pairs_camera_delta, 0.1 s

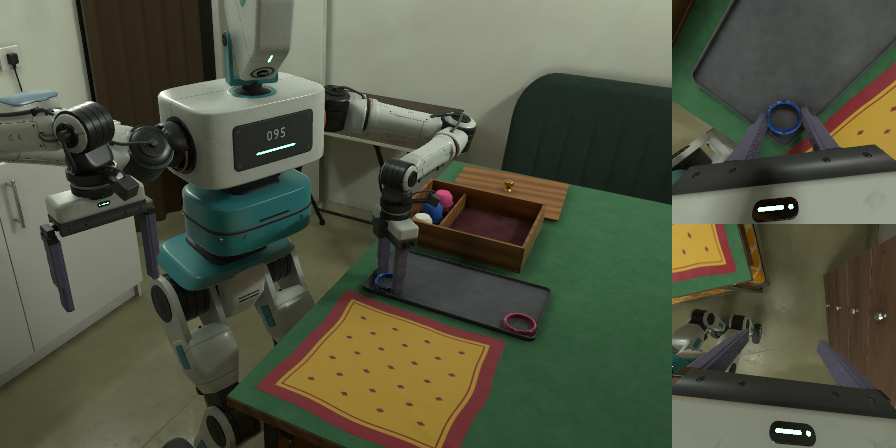R -353 96 948, -3 88 47, -74 30 -61, 128. L 123 126 1371, -3 88 47, 37 44 -82, 63. Base. Camera 766, 3 -88 -47

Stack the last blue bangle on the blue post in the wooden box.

L: position x=+0 y=-12 z=-7 rotation rx=-0.1 ry=+0.1 rz=+0.0 grip=-3 | base forward=+0 left=+0 turn_left=+0.0
